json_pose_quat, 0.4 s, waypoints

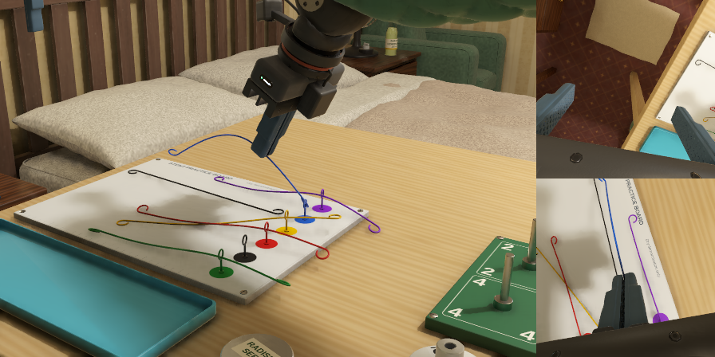R 797 110 86, 13 46 -88, 96 -26 1, 1. L 782 494 214, 0 0 -100, 0 -100 0, 110. Camera 108 -215 329, 85 39 -35, 42 -91 0
{"right": {"position": [0.797, 0.110, 0.086], "rotation": [0.147, -0.770, -0.588, -0.198], "gripper": 0.001}, "left": {"position": [0.782, 0.494, 0.214], "rotation": [0.000, 1.000, 0.000, -0.001], "gripper": 0.110}}

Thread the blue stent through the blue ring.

{"right": {"position": [0.770, 0.115, 0.078], "rotation": [0.166, -0.636, -0.740, -0.141], "gripper": 0.005}, "left": {"position": [0.781, 0.494, 0.214], "rotation": [0.000, 1.000, 0.000, 0.000]}}
